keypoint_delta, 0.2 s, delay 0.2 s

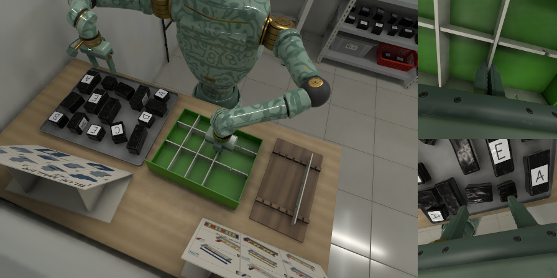R -388 699 712, 0 100 -1, -93 0 37, 70. L 78 846 424, 0 100 0, 91 0 -41, 3. Base. Camera 880, 4 87 49, 100 -4 0

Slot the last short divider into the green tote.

R500500499 L501497499516500496485500510 B500500500
